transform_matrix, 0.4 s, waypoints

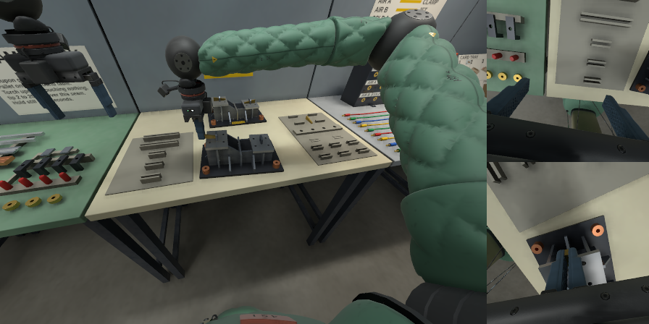R 607 53 105, 0 -1 -100, 99 -12 0, 5. L 572 312 213, 0 0 -100, -4 -100 0, 110. Camera 143 -10 389, 73 -12 -67, -16 -99 0
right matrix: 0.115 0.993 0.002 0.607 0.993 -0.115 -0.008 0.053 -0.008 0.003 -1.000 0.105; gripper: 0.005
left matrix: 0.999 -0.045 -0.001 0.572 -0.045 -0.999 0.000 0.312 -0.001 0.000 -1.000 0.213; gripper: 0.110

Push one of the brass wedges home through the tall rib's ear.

right matrix: 0.049 0.999 0.002 0.603 0.999 -0.049 -0.010 0.051 -0.010 0.003 -1.000 0.105; gripper: 0.000
left matrix: 0.999 -0.045 -0.001 0.572 -0.045 -0.999 0.001 0.312 -0.001 -0.001 -1.000 0.213
